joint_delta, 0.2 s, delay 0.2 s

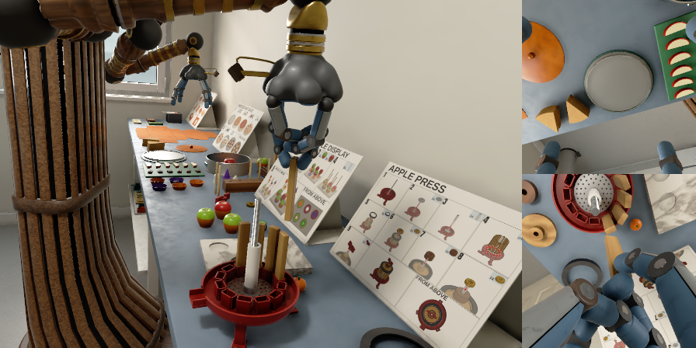R joints 84 84 -79 97 90 -99 -23, 582 -610 328, 4 10 -99, 81 58 9, 0, tips 0 34 121, 21 1 181, -1 17 180, 18 0 148. L joints -49 -66 103 138 83 -115 138, 216 600 287, 0 0 -100, 71 -71 0, 195, tips 0 110 179, 110 0 179, 0 -110 179, -110 0 179. Torso joints 447. Base. Camera 495 -1229 479, 5 96 -28, 100 -2 9

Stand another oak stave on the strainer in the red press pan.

R510454454471440543466500t500500501i493504497m506492496r501500498 L500500500500500500500500 B500500500
